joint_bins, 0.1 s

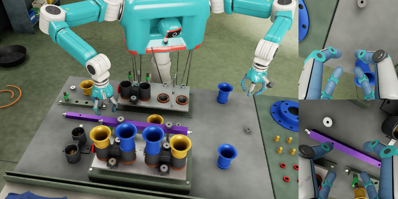R joints 89 73 -93 100 -80 72 -10, 474 -344 128, 1 0 -100, -61 -79 -1, 71, tips 0 -42 123, 42 0 123, 0 42 123, -42 0 123. L joints 85 64 -82 93 -82 81 6, 502 299 147, -1 0 -100, 78 -63 -1, 34, tips 0 24 123, 25 0 123, 0 -24 123, -24 0 123. Torso joints 428. Base. Camera 1277 -297 916, -71 13 -69, 17 99 0

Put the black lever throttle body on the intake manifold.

124 128 128 113 130 127 126 145 128 128 128 128 128 128 128 128 128 128 128 128 128 128 128 128 128 128 128 70 128 128 128 128 128 128 128 128 128 128 128 128 128 128 128 128
